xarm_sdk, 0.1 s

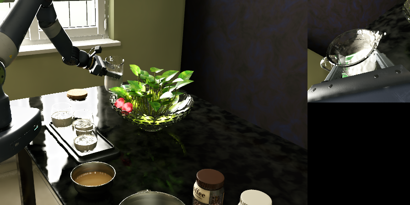R 303 614 139, 72 56 -41, 51 -83 -23, 82. Camera 757 -923 624, -16 92 -37, 98 19 4
arm.set_servo_cartesian([303.5, 613.8, 139.5, -150.8, -62.0, 5.3])
arm.set_gripper_position(637)

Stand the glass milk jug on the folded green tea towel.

arm.set_servo_cartesian([316.7, 660.8, 139.6, -162.2, -64.3, 23.1])
arm.set_gripper_position(560)
